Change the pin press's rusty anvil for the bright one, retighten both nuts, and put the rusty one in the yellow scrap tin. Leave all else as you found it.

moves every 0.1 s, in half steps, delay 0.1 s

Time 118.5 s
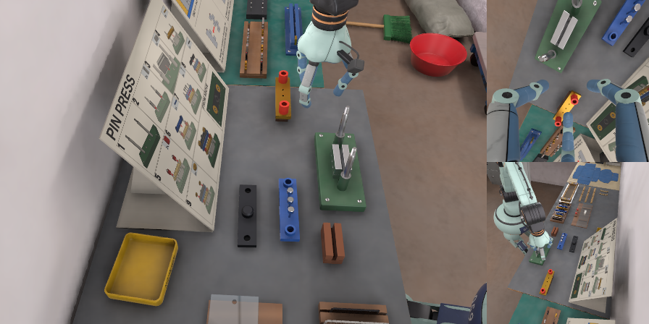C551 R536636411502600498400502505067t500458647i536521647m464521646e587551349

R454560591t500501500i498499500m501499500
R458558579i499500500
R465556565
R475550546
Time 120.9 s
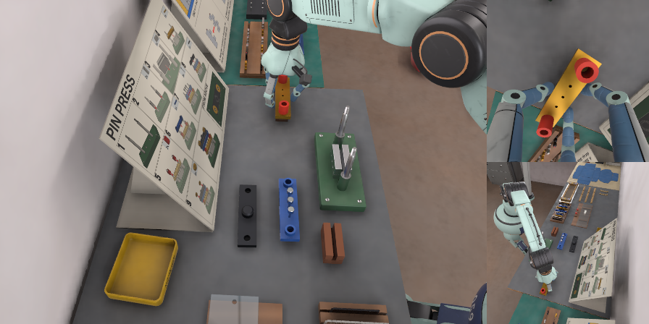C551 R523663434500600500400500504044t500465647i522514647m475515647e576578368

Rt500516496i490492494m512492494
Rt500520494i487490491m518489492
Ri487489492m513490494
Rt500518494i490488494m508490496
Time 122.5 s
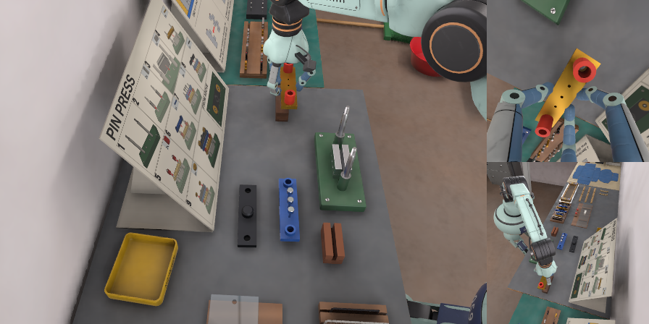C551 R527649428505600500400505504034t500467647i516513644m483513644e578567361

R542444422t500519494i492491495m509491495
R543448419
R543452419
R543452419
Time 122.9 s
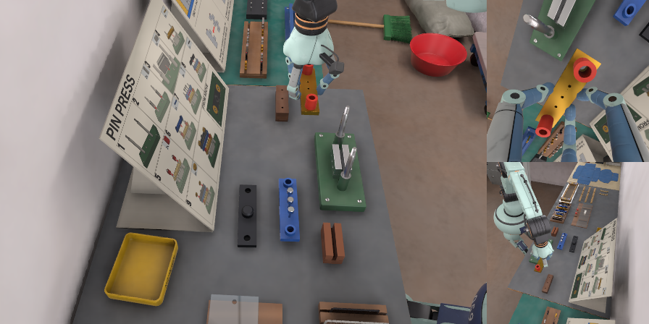C551 R537638410505600501400505504033t500468647i515514644m484514644e588549346

R544452417
R543454419
R542458422
R536468433
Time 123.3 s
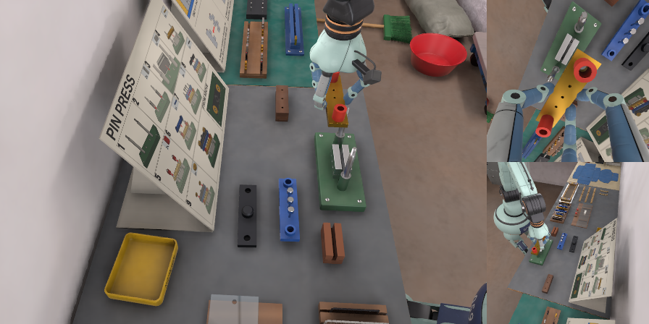C551 R546628393505600501400505504033t500468647i515515644m484515644e599537331

R530476444
R521492461
R511512479
R504526493
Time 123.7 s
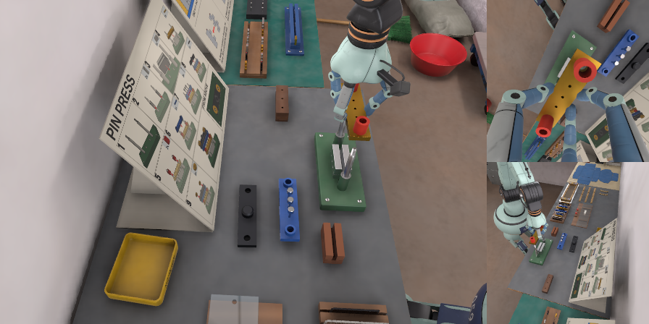C551 R551627384505600501400505504033t500468647i515515644m485515644e604534324

R501528498
R500522500
hold
hold
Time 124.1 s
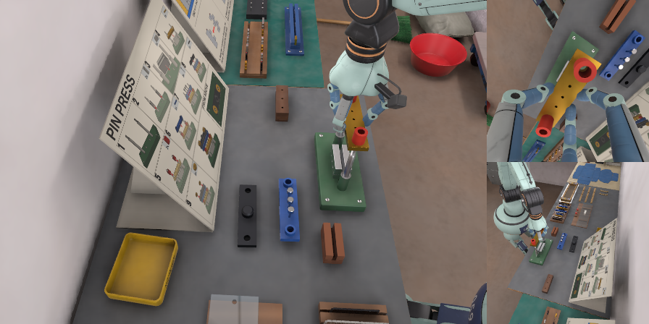C551 R551632383505600500400505504033t500468647i515515644m485515644e603534326

hold
R499502497501502498500
R499508497500502496500
R498510499
R500510500
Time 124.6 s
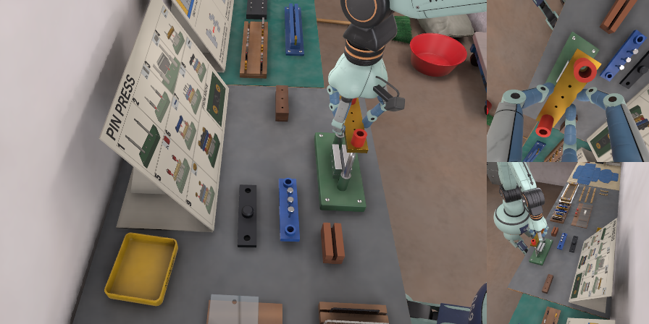C551 R551633383507600500400507505033t500468647i515515644m485515644e602535326

R501514498
R500520500
R500528500
R500532500
